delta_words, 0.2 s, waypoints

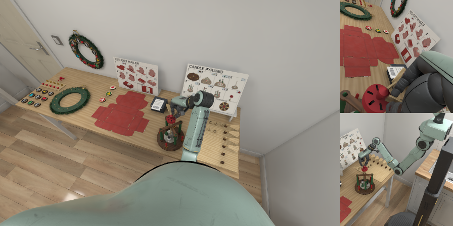R 32 654 478, -15 99 -5, -53 -4 84, 3, tips 20 40 148, 22 71 150, 8 53 78, -13 50 70. Base. Camera 936, 0 80 60, 100 0 0

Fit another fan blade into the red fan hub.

R up 24 tipaway 0 open 2t500498500i500501500m500500508r500498509 B501500500
